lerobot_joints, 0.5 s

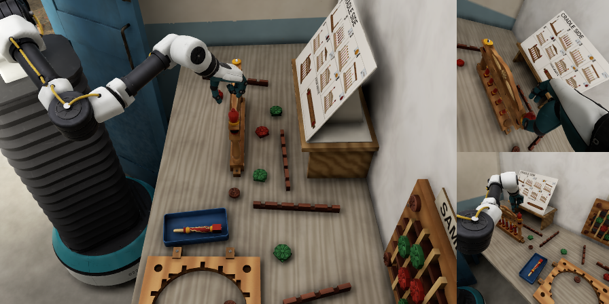R joints 6 68 105 61 -66 16, 467 -492 287, 0 -1 -100, 100 0 0, 44, tips 15 17 124, 24 76 125, 6 76 125, -10 40 66, -22 40 59. Torso joints 448. Base. Camera 42 -1302 1024, 31 61 -73, 86 -51 -6
{"j1.pos": 6.4, "j2.pos": 68.4, "j3.pos": 105.4, "j4.pos": 60.6, "j5.pos": -66.0, "j6.pos": 15.6, "grip.pos": 46, "thumb_x.pos": 15.1, "thumb_y.pos": 17.0, "thumb_z.pos": 124.0, "index_x.pos": 24.0, "index_y.pos": 75.9, "index_z.pos": 124.9, "middle_x.pos": 6.0, "middle_y.pos": 75.8, "middle_z.pos": 124.9, "ring_x.pos": -9.6, "ring_y.pos": 40.4, "ring_z.pos": 65.8, "little_x.pos": -22.0, "little_y.pos": 39.9, "little_z.pos": 58.8, "t1.pos": 448.0, "forward.pos": 0.0, "left.pos": 0.0, "turn_left.pos": 0.0}

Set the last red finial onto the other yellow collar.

{"j1.pos": 18.6, "j2.pos": 38.6, "j3.pos": 113.2, "j4.pos": 38.0, "j5.pos": -89.7, "j6.pos": 11.2, "grip.pos": 46, "thumb_x.pos": 15.3, "thumb_y.pos": 16.5, "thumb_z.pos": 123.9, "index_x.pos": 24.4, "index_y.pos": 76.0, "index_z.pos": 125.0, "middle_x.pos": 6.4, "middle_y.pos": 76.3, "middle_z.pos": 124.8, "ring_x.pos": -9.7, "ring_y.pos": 40.4, "ring_z.pos": 65.1, "little_x.pos": -20.9, "little_y.pos": 38.9, "little_z.pos": 59.5, "t1.pos": 447.9, "forward.pos": 0.0, "left.pos": -0.1, "turn_left.pos": 0.0}
